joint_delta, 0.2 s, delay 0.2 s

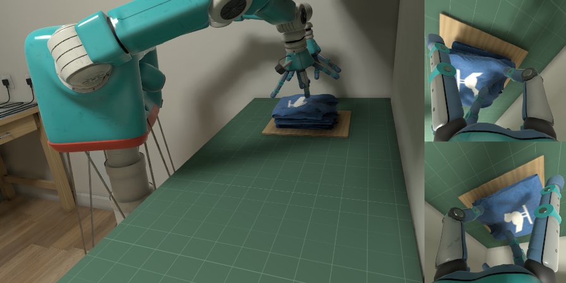R joints 113 18 -109 59 121 -58 -30, 576 22 140, 20 14 -97, 6 99 15, 56, tips 0 -35 123, 94 0 111, 0 34 123, -97 0 108. L joints 100 35 -97 53 -67 69 77, 642 163 139, 15 -12 -98, 73 68 3, 41, tips 0 27 123, 94 0 110, 0 -27 123, -96 0 108. Torso joints 378. Base. Camera 305 -949 393, -2 93 -37, 99 -2 -11

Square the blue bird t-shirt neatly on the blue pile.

R478466497443489487476501t500500500i503500497m500501500r500500500 L473473509450511488490501t500500500i503500497m500500500r500500500 B500500500
